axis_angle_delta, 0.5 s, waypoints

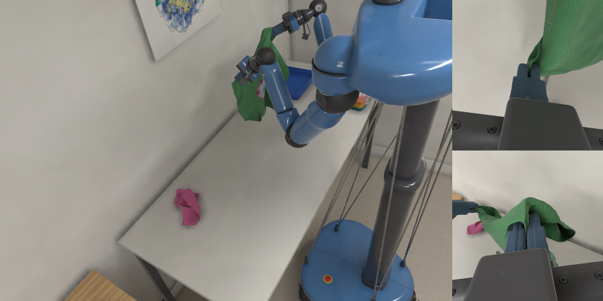R 557 -279 1392, 75 56 -34, 60 -80 -1, 6. L 599 -51 1297, 74 -17 -65, -66 -2 -75, 2. Base. Camera -175 1001 2086, 49 -55 -68, -83 -54 -16

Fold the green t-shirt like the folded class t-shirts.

right position: -0.1 0.5 0.2; rotation: -0.83 -0.34 -0.45 0.3; gripper: 0.0
left position: -0.1 0.5 0.1; rotation: -0.98 -0.21 -0.07 0.3; gripper: 0.0
base: 0.9 -3.7 0.1
